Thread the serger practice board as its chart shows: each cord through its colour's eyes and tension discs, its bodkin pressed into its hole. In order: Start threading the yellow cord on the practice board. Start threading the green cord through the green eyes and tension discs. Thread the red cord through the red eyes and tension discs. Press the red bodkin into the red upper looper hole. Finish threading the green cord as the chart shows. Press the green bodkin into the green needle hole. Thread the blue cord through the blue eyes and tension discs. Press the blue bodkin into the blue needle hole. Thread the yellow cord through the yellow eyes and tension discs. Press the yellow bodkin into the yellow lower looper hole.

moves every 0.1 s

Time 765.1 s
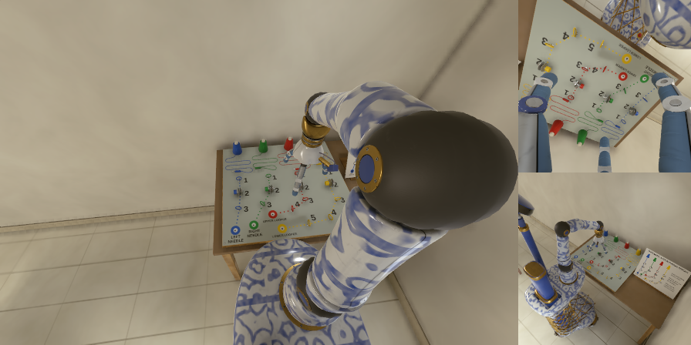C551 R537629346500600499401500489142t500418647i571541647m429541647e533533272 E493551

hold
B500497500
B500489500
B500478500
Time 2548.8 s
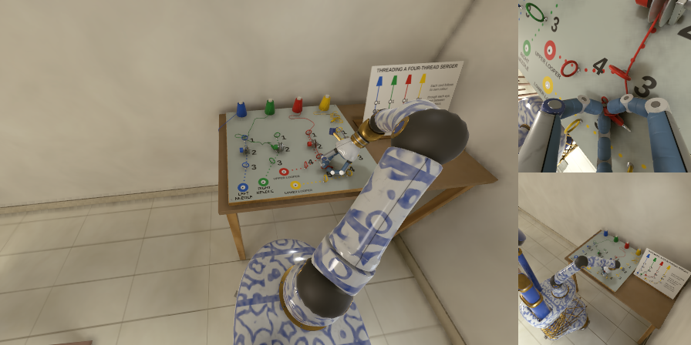C551 R566647368448585493584553511010t500488632i512506632m488506632e570555307 E494551

R500501500
R500502500
hold
hold
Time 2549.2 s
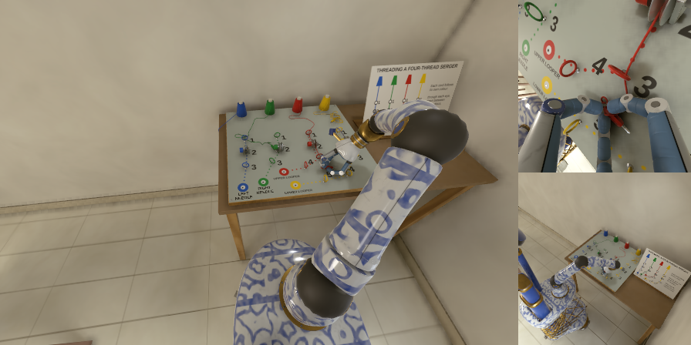C551 R566647368448585493584553511009t500488632i512506632m488506632e570555308 E494551

hold
hold
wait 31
R499500501
R499500503
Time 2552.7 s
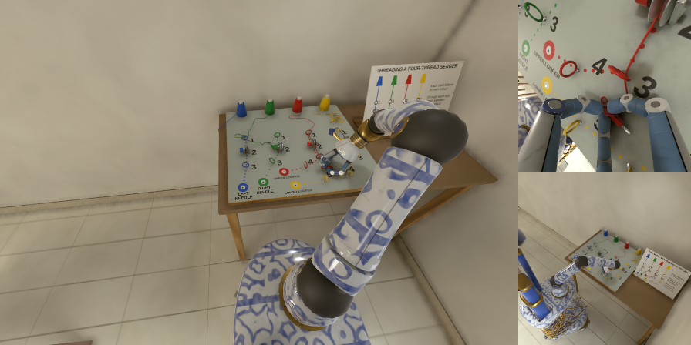C551 R566647368448585493584552511009t500488632i512506632m488506632e570555308 E494551

R499499503
R499499502
hold
R500500501
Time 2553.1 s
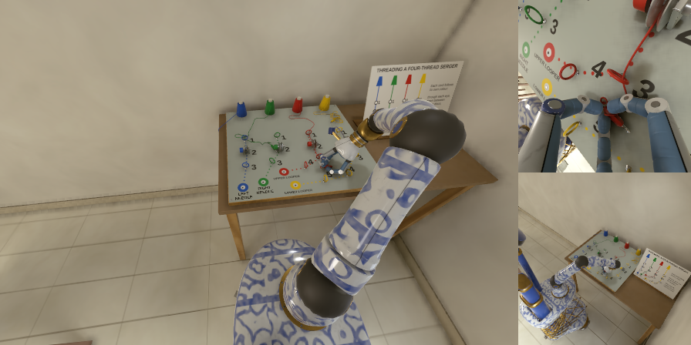C551 R566647369448585493584553511009t500488632i512506632m488506632e569555308 E494551

hold
hold
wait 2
R500501500
hold
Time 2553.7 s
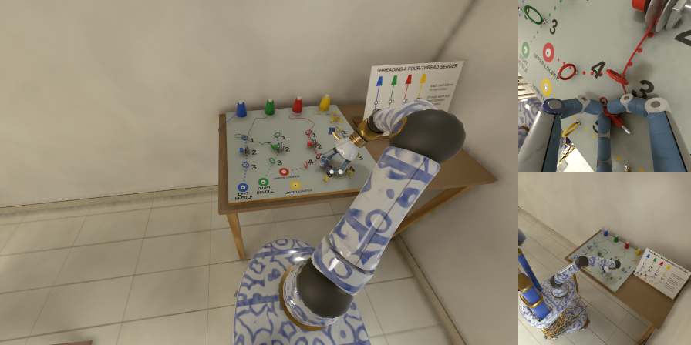C551 R566648369448585493584553511009t500488632i512506632m488506632e570556308 E494551

hold
hold
hold
R500501500
hold
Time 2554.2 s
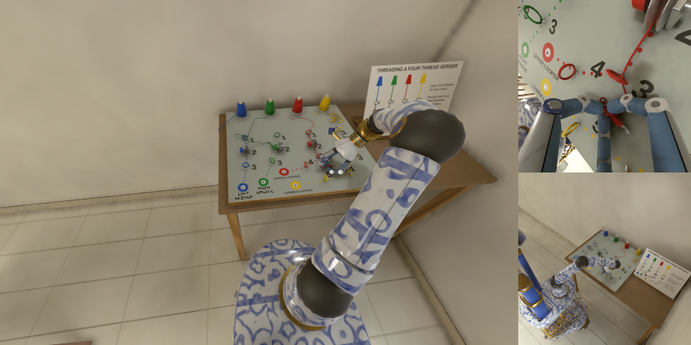C551 R566648369448585493584552511009t500488632i512506632m488505631e570556309 E494551

Rm502500500
hold
hold
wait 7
Rt500499500i499501500m500501500
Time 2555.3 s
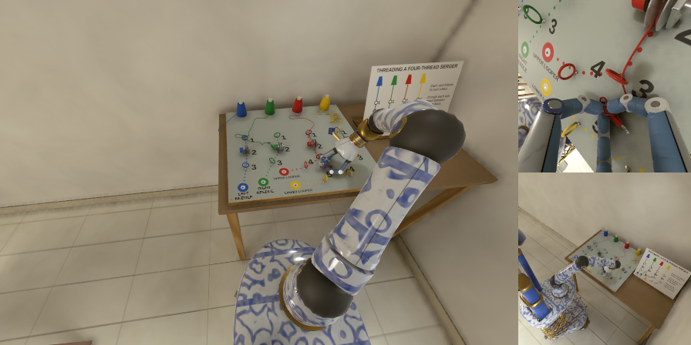C551 R566648369448585493584552511009t500488632i512505632m489505632e570556309 E494551

Rt500497501i501502501m499502501
Rt500496501m498503501
hold
Ri501502500m498503501
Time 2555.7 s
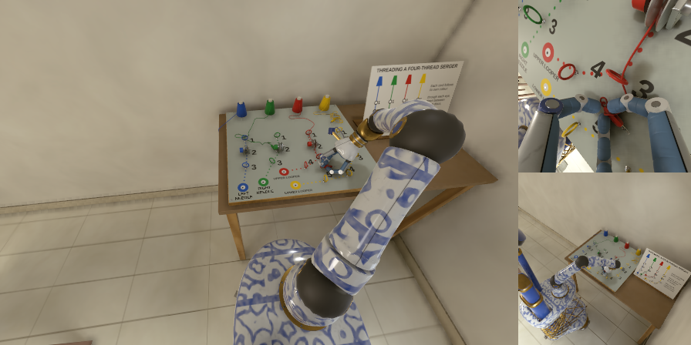C551 R566648369448585493584552511013t500485633i512506632m488506632e570556309 E494551

Ri501503501
Rm499503501
Ri502503501
hold
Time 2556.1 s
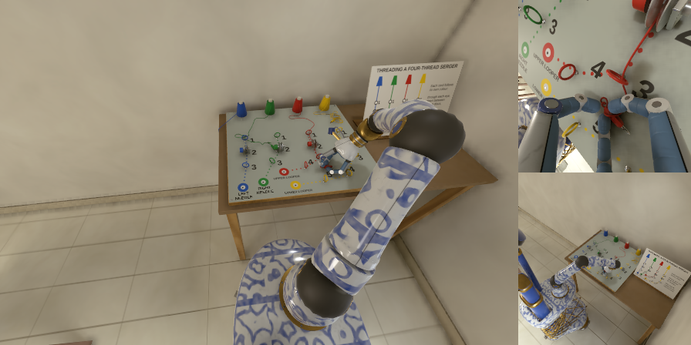C551 R566648369448585493584552511014t500485633i513507632m487507632e570556309 E494551

Rm498503502
hold
Rm498503502
Rm498504501
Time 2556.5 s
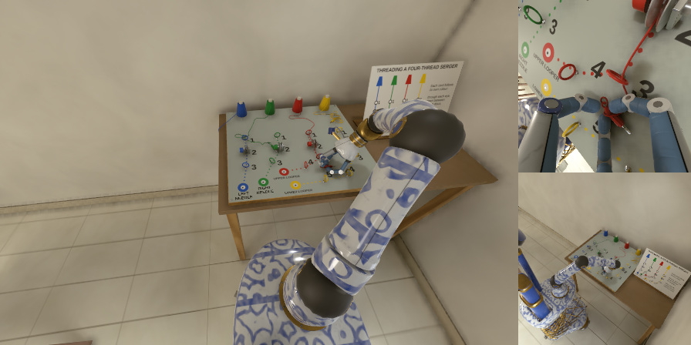C551 R566648369448585493584552511015t500484633i513508632m487507633e570556309 E494551

hold
R500501500500500500500
Rm499503502
Ri501501501
hold
R500500500
Ri500501501
hold
Ri500500501
R500500500m499502501
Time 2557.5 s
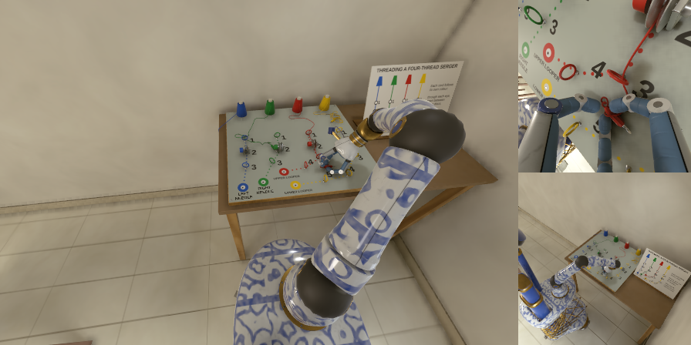C551 R566647369448585493585552511016t500484633i514508633m487508633e569555308 E494551

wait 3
Rt500499499i501500499m498502500
Rt500499500m497502500
hold
hold
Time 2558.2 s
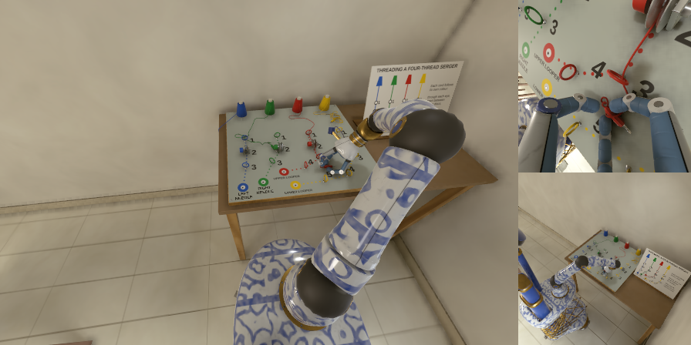C551 R566647369448585493584552511018t500483633i514508633m485509633e569555308 E494551

hold
hold
Rt500498500i502501500m497501501
hold
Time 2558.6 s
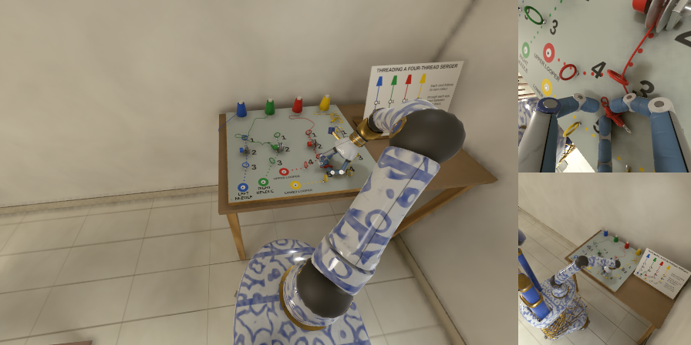C551 R566647369448585493584552511020t500483633i515509633m484509633e569555308 E494551

hold
hold
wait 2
Rt500497500i502502500m496503500
Ri503502500
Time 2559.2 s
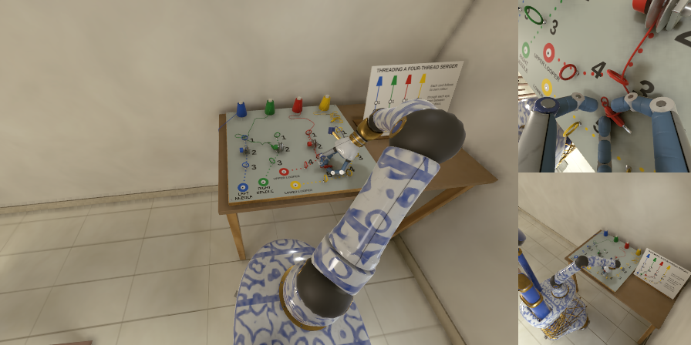C551 R566647369448585493584552511024t500480633i517510632m482510632e569555308 E494551

Rt500498500m496503501
Rm497502501
hold
R500500500
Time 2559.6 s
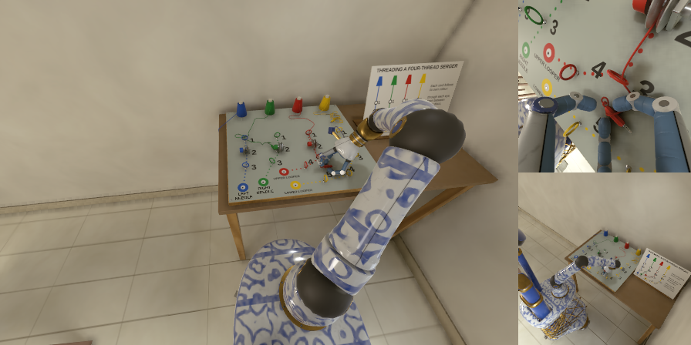C551 R566647369448585493585552511027t500479633i518511632m481511632e569555308 E494551

R501499500
R501497500m499501502
R500496500
R499496500m502499500
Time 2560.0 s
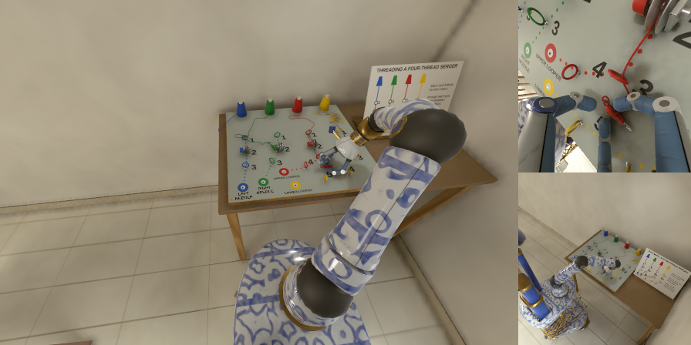C551 R566646369448585493585552511029t500479633i519511632m479512634e569555308 E494551

R500496500i499500500
R500496500m502499499
R500496500
hold
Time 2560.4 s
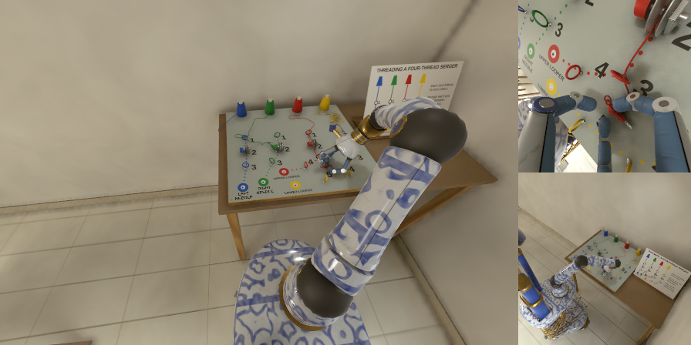C551 R566644369448585493584552511027t500479633i518511632m481511633e569554308 E494551

R500499500
hold
hold
R502497500504494497500t500503500i498498501m503498500
R505494500507489495500t500505500i496497501m505497500
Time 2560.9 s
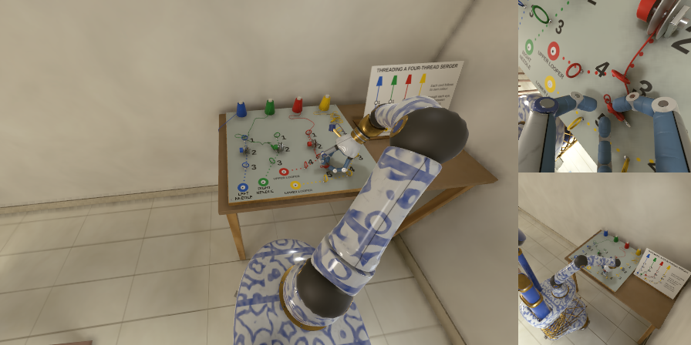C551 R567644369451587493585549519024t500480633i517510633m482510633e568554307 E494551

R506494500508486494500i496497500
R506497501509485493500t500504500i496498500m504498500
R505498501509485493500t500501499i497498498m503499498
R506498500508485493500t500501500i498499500m502499500
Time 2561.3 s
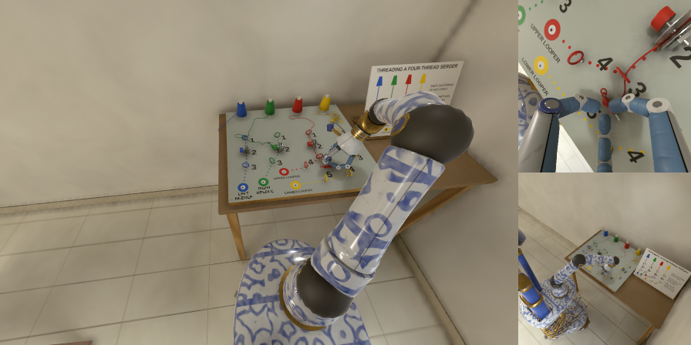C551 R570642370461592495582537543015t500485632i513507632m487508632e566551305 E494551

R506498500507485492500t500501499i498499498m502498498
R506498501506485492500i498499499
R506499501506484493500t500501500i500500501m500500501
R506500500506484493500i501500501m499501501
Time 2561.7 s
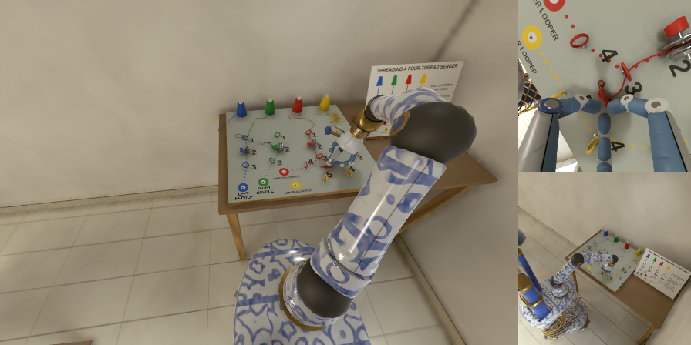C551 R573642370472596496572523565012t500486632i512507632m488507632e564549303 E494551

R506499500506484492500
R506499501505484492500
R505500500504484492500
R505500500504484492500
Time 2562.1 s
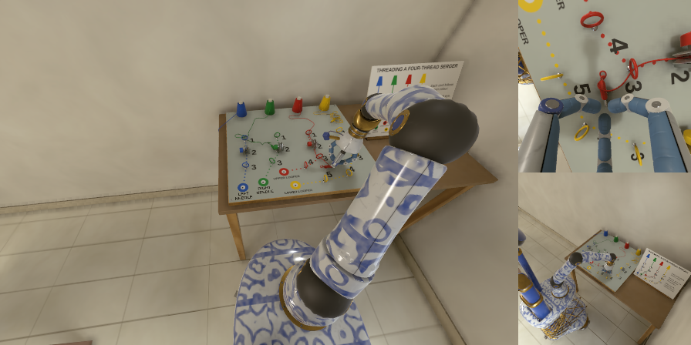C551 R576642370485599498556510582013t500486632i513507633m487507632e562547301 E494551

R506499501503484492500
R506500501502485493500
R503500500502491496500
R501499500501497498500
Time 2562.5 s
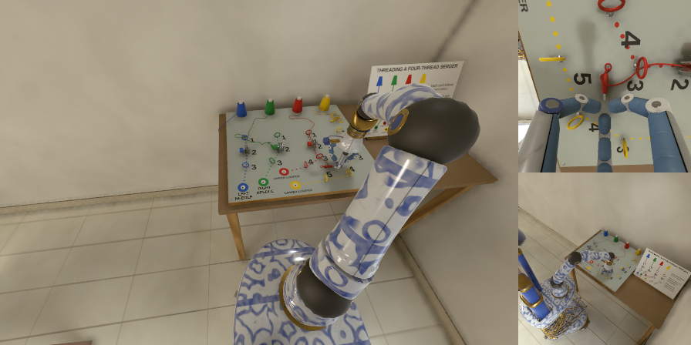C551 R578642370493600500541503591013t500486632i513507633m487507632e560546300 E494551

hold
R500500500
hold
hold
R500504500500502500500
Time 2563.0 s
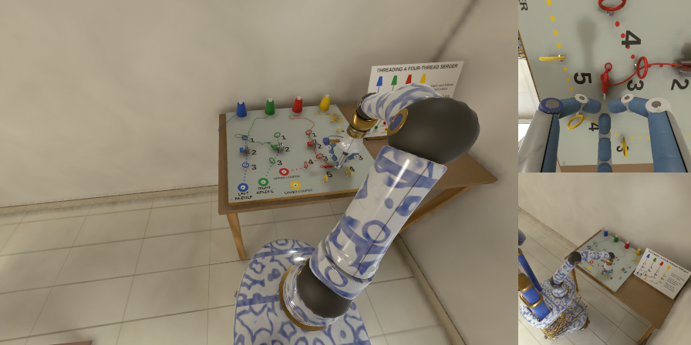C551 R578642370493600499542503591013t500486632i513507633m487507632e560546300 E494551

R500508499500504500500
R500510499
R500510500500502500500
R500509500
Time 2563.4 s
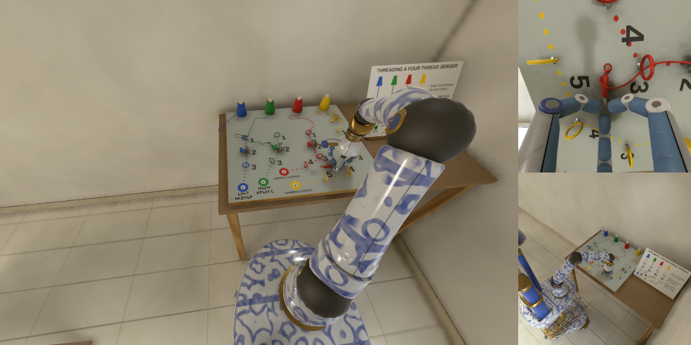C551 R578647370493600500545504589013t500486632i513507633m487507632e560547301 E494551

R500508500
R500506500
R500504500
hold
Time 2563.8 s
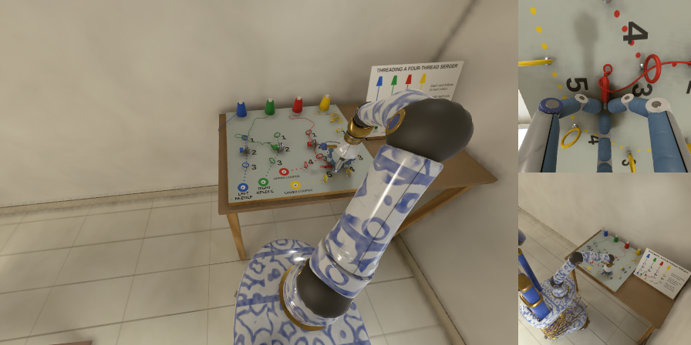C551 R578649370493600500545503589013t500486632i513507633m487507632e561547302 E494551

hold
hold
R500501500
hold
R500501500m500500501
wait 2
Rt500505500i495498500m504498501
hold
Rt500505500m504498501
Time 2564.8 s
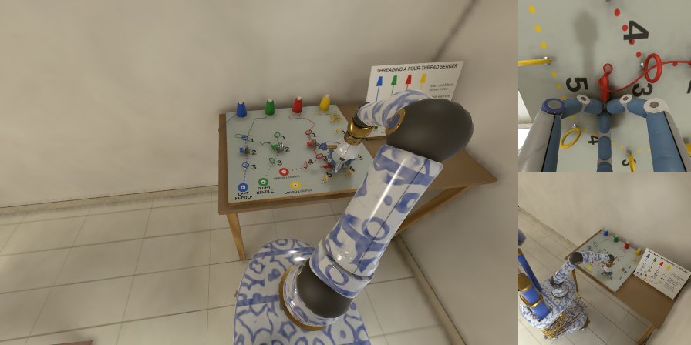C551 R578649370493600500546503589006t500489632i510506633m490506632e561547303 E494551

Rt500505500i495497500m504498501
Ri496497500m504498500
Rt500499500i496497500m504498500
Rt500501499i498498498m501499499
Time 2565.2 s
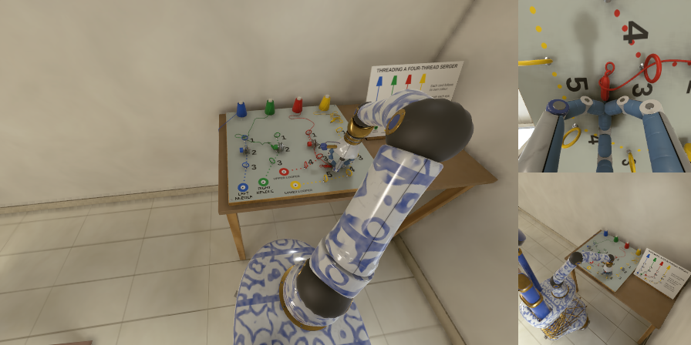C551 R578649370493600500545503589000t500492633i507504634m493504633e561547303 E494551

Rt500503497i497498496m502498497
Ri497498497
Rt500504498m503498498
Rt500503499
hold
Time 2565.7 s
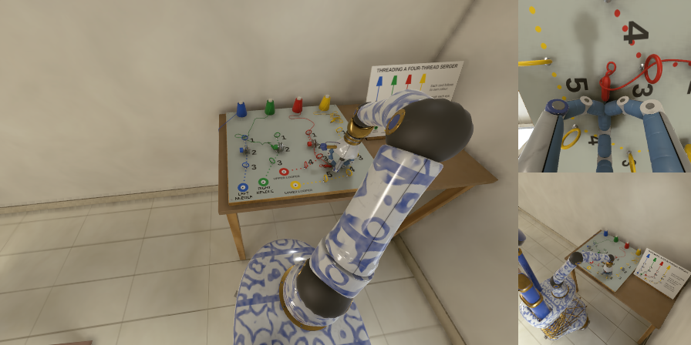C551 R578649370493600500545503589000t500492633i507505633m493504632e561547303 E494551

hold
R500498500
R500496500
R500495500
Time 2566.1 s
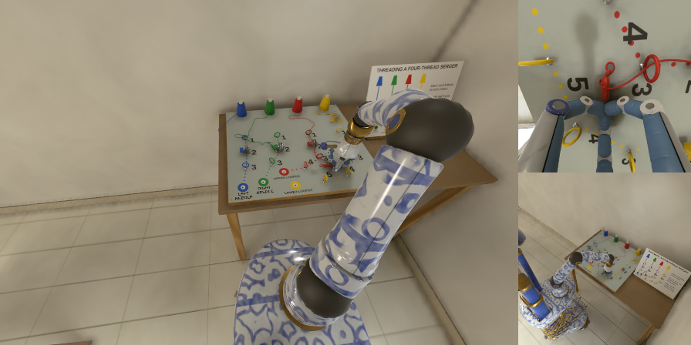C551 R578648370493600500545503589000t500492633i507505633m493504632e561547302 E494551

R500494500
R500494500
R500495500
R500497500
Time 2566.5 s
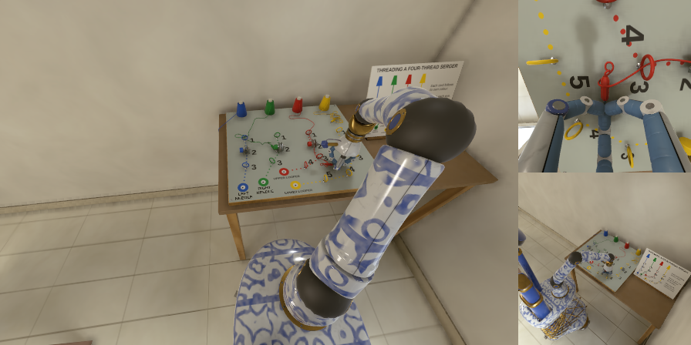C551 R578646370493600500545503589000t500492633i507505633m493504632e560547301 E494551

hold
hold
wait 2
R498497500500499499500
R496495500501499496500
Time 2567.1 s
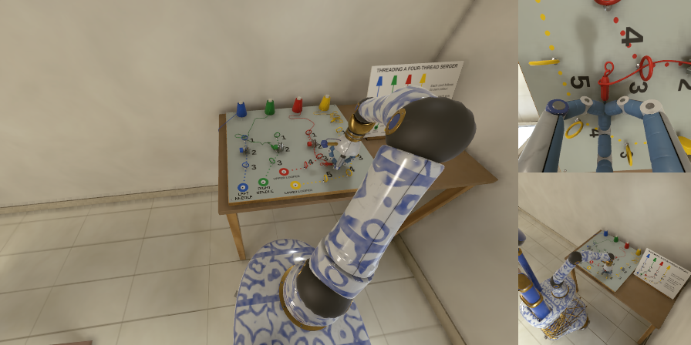C551 R578645370495600500545503589000t500492633i507505633m493504632e560546301 E494551

R492494501501499493500
R490494501501498492500
R488494501501497491500
R487494500501498489500
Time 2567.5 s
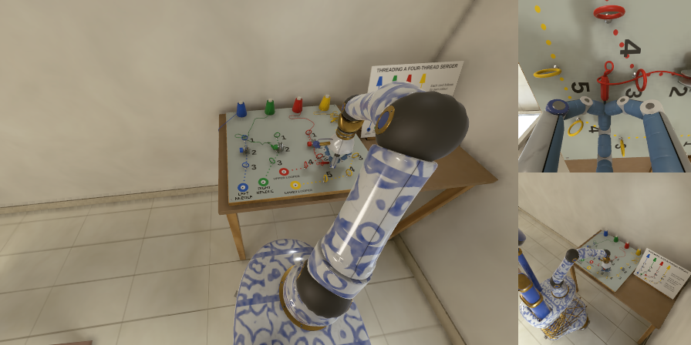C551 R574643371508600502542495591000t500492633i507505633m493504632e554543299 E494551

R486495501501498489500
R487496501500498490500
R489497501500498492500
R490497501501498494500
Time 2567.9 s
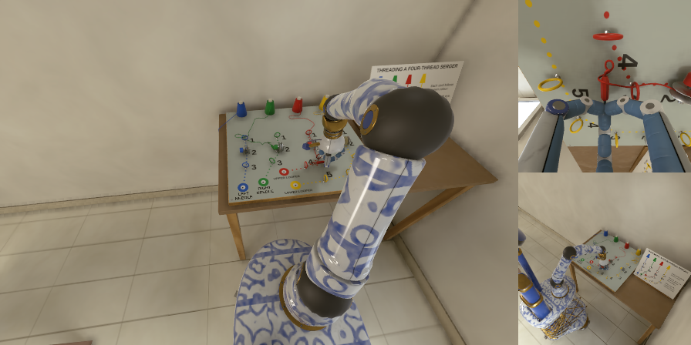C551 R569641371521598503538489592000t500492633i507505633m493504632e547541299 E494551

R492498501500499496500
R494500500
R497501500500500499500
R499500500
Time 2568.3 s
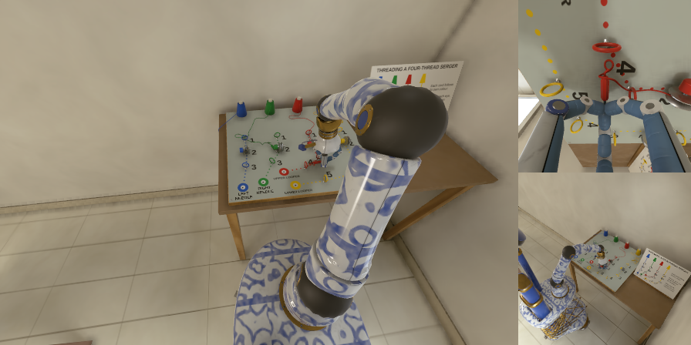C551 R567641371524597503537488592000t500492633i507505633m493504632e545541299 E494551

hold
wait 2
R498500499
R497500499
R496500499
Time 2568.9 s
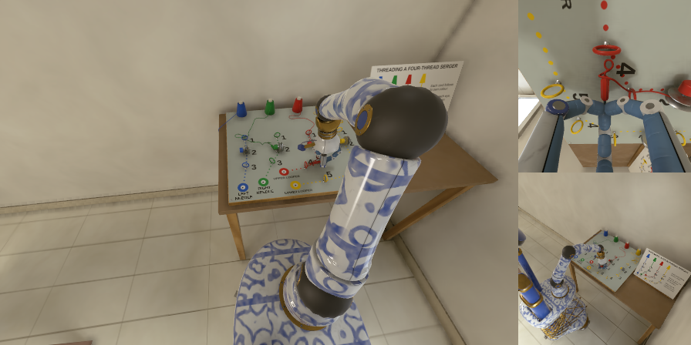C551 R566641371524597503537488592000t500492633i507505633m493504632e545541298 E494551

R496501499
R495501498
R494501499
R494500499500500499500
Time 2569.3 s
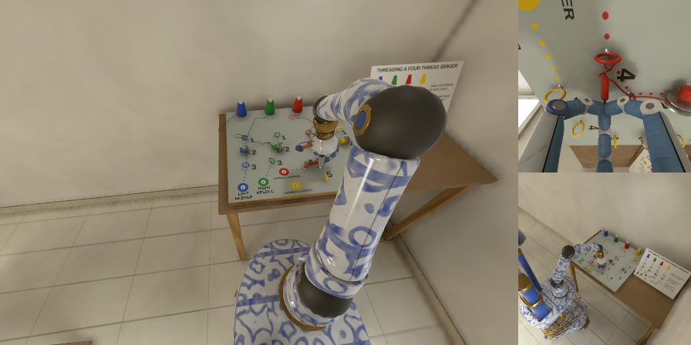C551 R564641371524597503537488592000t500492633i507505633m493504632e544541298 E494551

R494501499
R494501500
R494501500
R494501500
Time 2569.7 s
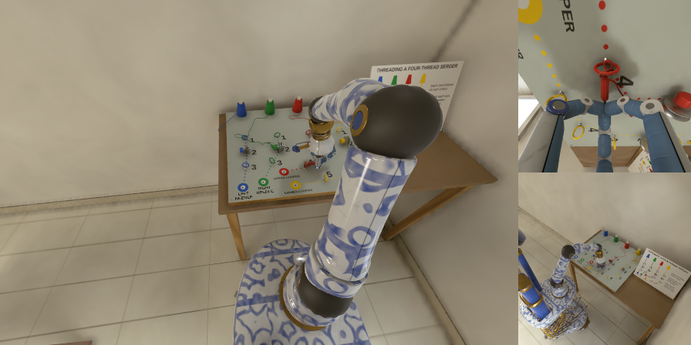C551 R561642370525597503537487592000t500492633i507505633m493504632e543541298 E494551

R493500500e502500500
R493500500
R494501500
R494502500500500499500
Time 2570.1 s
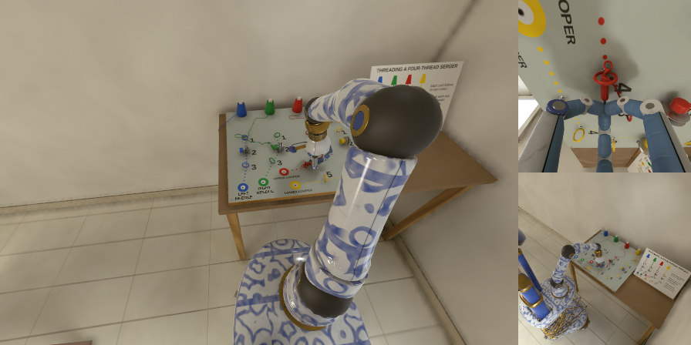C551 R558642370525597503537487592000t500492633i507505633m493504632e543541298 E494551

R494501500
R494501500
R494501499
R494501499500500499500
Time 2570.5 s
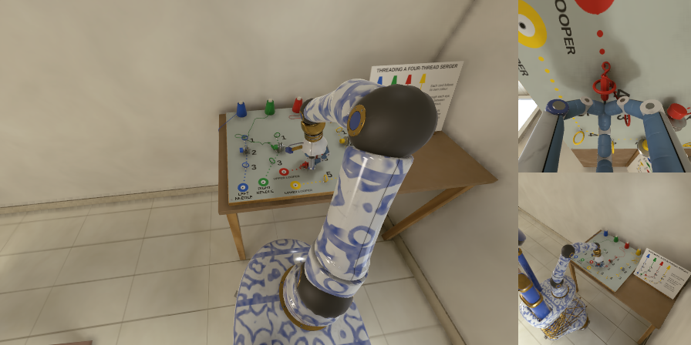C551 R556643370526596503537487592000t500492633i507505633m493504632e542541299 E494551

R495501499
R495502499
R496502499
R496501500t500504497i497498498
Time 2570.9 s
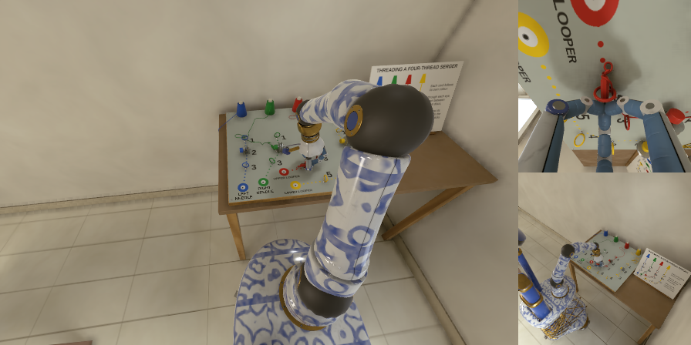C551 R554644370527596503537486592000t500492633i507505633m493504632e541541299 E494551

R497502500
R498502500500500499500
R498502500
R498502500
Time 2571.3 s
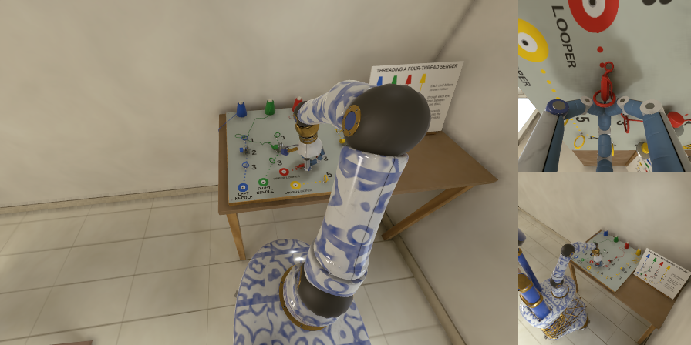C551 R553644370528596503537486592000t500492633i507505633m493504632e541541300 E494551

hold
R500501500
hold
hold
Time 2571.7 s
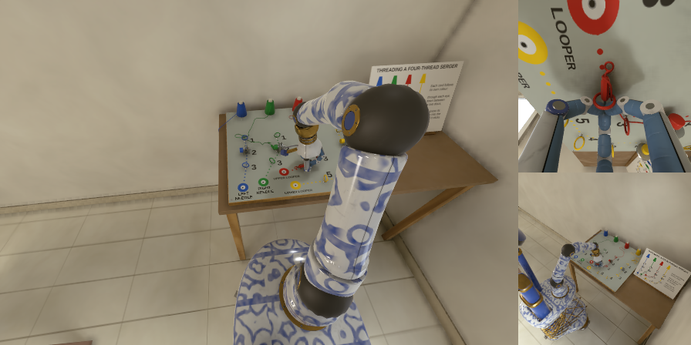C551 R552645370528596503537486592000t500492633i507505633m493504632e540541300 E494551

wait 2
R500499500501500499500
R500499500501500498500
R500500500500500497500
R500500500500500497500
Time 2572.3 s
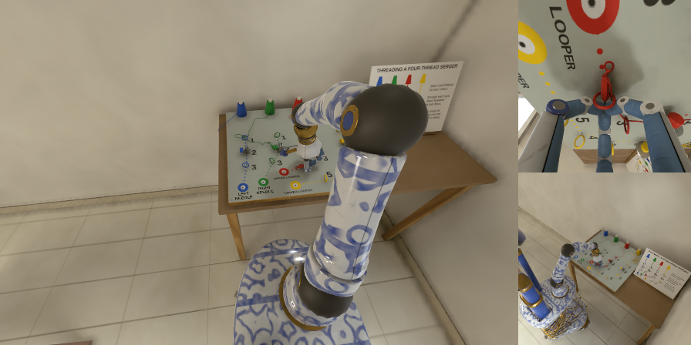C551 R553645370531595504536484592000t500492633i507505633m493504632e540541300 E494551

R500499500500500497500
hold
R500500500500500499500
hold
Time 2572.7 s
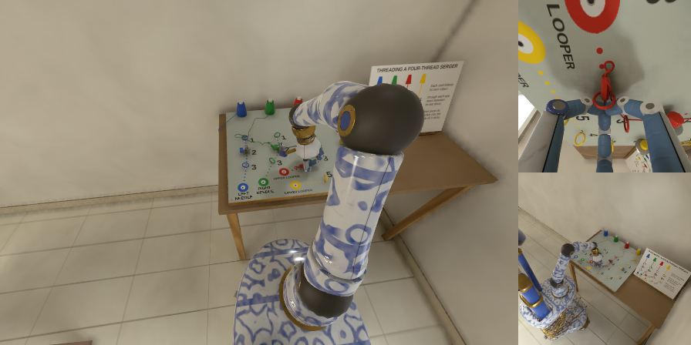C551 R553645370534594504536483592000t500492633i507505633m493504632e539541300 E494551

hold
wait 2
Rt500502499i498499499m501499499
Rt500499500i499500500m501500500
Ri501501500m499501500
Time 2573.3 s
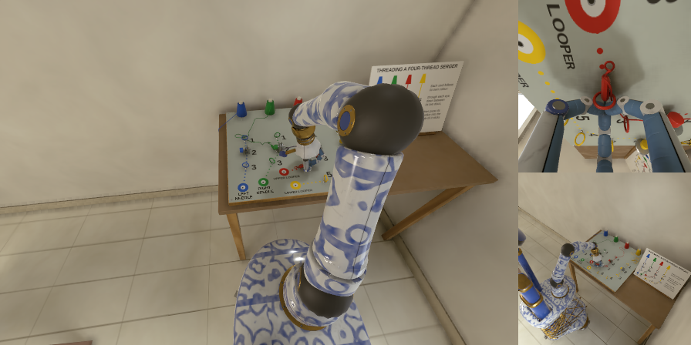C551 R553645370534594504536483592001t500491633i507505633m493504633e539541300 E494551

Rt500498500i502501500m498501500
Rt500495500i505503500m495503500
Ri504502500
hold
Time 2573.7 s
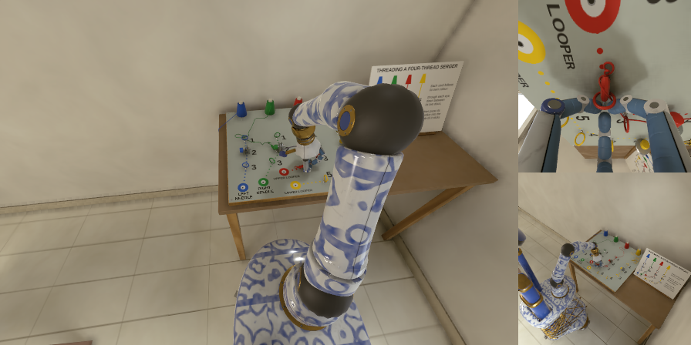C551 R553645370534594504536483592010t500487633i511507633m489506633e539541300 E494551

hold
hold
hold
hold
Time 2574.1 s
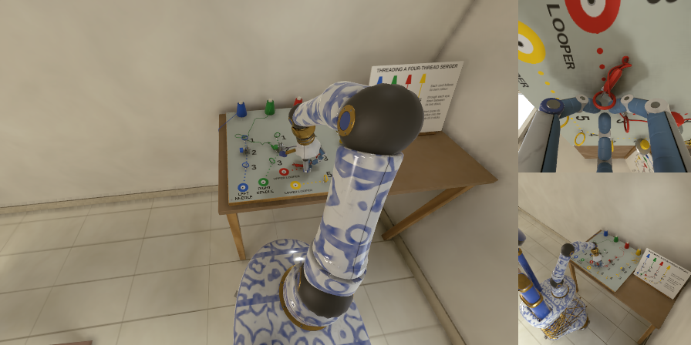C551 R553645370534594504536483592012t500486633i512507633m488507633e539541300 E494551

hold
hold
hold
hold
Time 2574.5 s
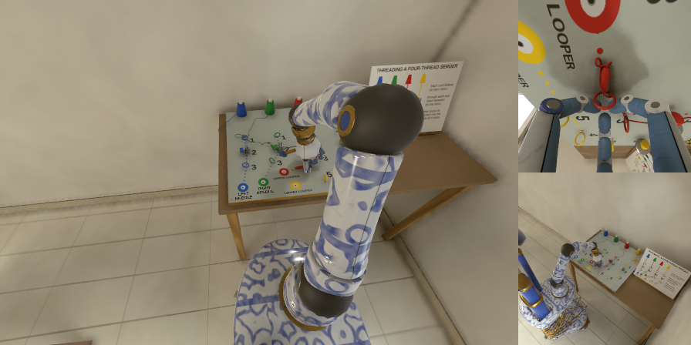C551 R553645370534594504536483592012t500486633i512507633m488507633e539541300 E494551

hold
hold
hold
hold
